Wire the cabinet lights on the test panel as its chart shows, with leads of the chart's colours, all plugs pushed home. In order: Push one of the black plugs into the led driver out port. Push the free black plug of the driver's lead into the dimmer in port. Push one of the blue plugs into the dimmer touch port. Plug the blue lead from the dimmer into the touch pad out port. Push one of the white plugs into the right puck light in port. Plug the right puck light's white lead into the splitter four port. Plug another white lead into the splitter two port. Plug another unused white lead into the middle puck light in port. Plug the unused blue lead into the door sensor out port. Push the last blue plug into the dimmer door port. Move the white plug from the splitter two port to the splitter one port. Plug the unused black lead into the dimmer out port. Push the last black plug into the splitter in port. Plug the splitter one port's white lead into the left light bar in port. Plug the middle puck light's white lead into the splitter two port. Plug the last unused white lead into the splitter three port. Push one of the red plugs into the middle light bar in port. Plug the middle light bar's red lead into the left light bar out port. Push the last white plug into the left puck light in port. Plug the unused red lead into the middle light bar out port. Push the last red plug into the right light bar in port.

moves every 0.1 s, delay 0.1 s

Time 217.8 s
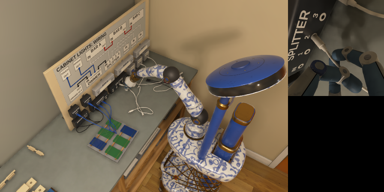C549 R464826564456585530570553453011t500528600i506500641m494501642e540730497

Rt500500501m490509505
Rt500500502
hold
Rm499500500
hold
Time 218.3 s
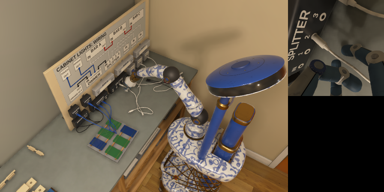C549 R464826564456585530570553453028t500528602i517510647m484509647e540729497

hold
hold
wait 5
R500500499
hold
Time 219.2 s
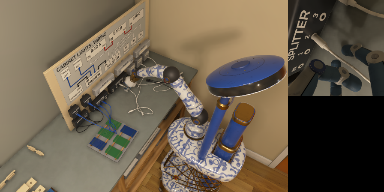C549 R464826564456585530570553453028t500528602i517510647m484509647e540729496

hold
hold
R496499503
R491499506
